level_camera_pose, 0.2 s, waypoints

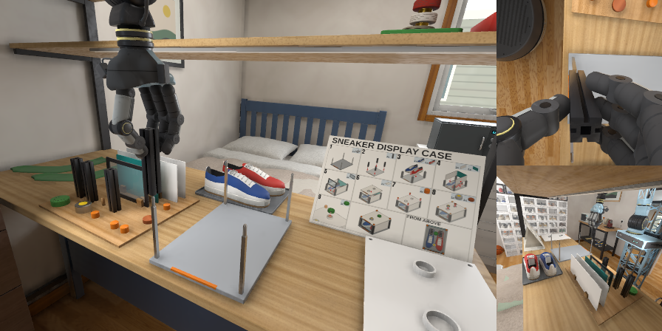R -195 129 498, 3 100 6, 43 -7 90, 21, tips 0 -21 176, 30 15 177, 0 23 179, -30 16 177. Base. Camera 421, 2 31 95, 100 -6 0
R451532375503600506543493590021t500500500i500500500m500500500r500500500 B500500500

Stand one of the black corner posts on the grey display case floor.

R451538374503600506544494590006t500502499i500502500m500493498r500502501
